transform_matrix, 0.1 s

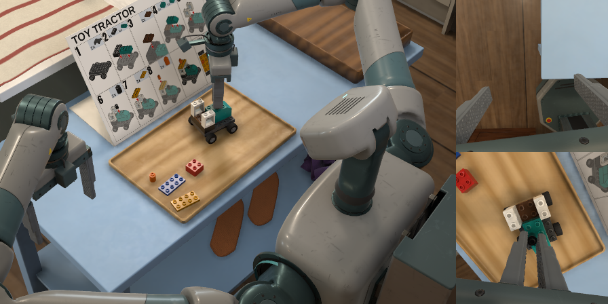R 572 -302 106, 0 0 -100, 69 -73 0, 14. L 518 251 247, 0 0 -100, 0 -100 0, 128. Camera -217 749 1358, 39 -55 -74, -79 -61 3
right matrix: 0.727 0.687 -0.003 0.572 0.687 -0.727 -0.001 -0.302 -0.003 -0.001 -1.000 0.106; gripper: 0.014
left matrix: 1.000 0.001 -0.003 0.518 0.001 -1.000 0.001 0.251 -0.003 -0.001 -1.000 0.247; gripper: 0.128

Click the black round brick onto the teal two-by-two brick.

right matrix: 0.727 0.687 -0.002 0.570 0.687 -0.727 -0.001 -0.302 -0.003 -0.001 -1.000 0.107; gripper: 0.000
left matrix: 1.000 0.001 -0.001 0.517 0.001 -1.000 0.001 0.252 -0.001 -0.001 -1.000 0.248
